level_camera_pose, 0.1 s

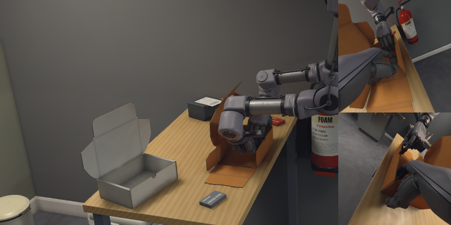R 287 799 1791, -3 100 -3, -53 -4 -84, 59, tips 15 10 124, 24 84 125, 5 84 125, -14 84 122, -36 85 109. L 201 773 1588, 14 99 7, -23 11 -97, 0, tips 33 -78 94, 27 -111 121, 5 -40 64, -11 -38 59, -27 -37 54. Base. Camera 1665, -4 34 94, 99 11 0
R572700698497600497447496416059t500500500i500500500m500500500r500500500l500500500 L550693647514599507477511403000t500500500i500500500m500500500r500500500l500500500 B500500500

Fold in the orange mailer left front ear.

R573703697499600499447498416067t498497501i500503500m500506502 L550693647514599507478511403000t499500500i500501500
